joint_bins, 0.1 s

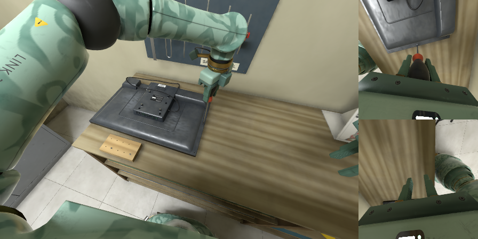R joints 100 81 -73 136 -123 125 102, 354 -328 968, -1 1 -100, -100 0 1, 30. L joints 121 -3 -117 66 142 -87 141, 568 -25 924, 4 2 -100, 82 -57 2, 35. Torso joints 236. Base. Head 11 53. Camera 183 14 1262, 59 12 -80, 20 -98 0

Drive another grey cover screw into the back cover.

128 128 128 128 128 128 128 69 122 130 137 127 122 122 87 0 128 128 128 128 128 128
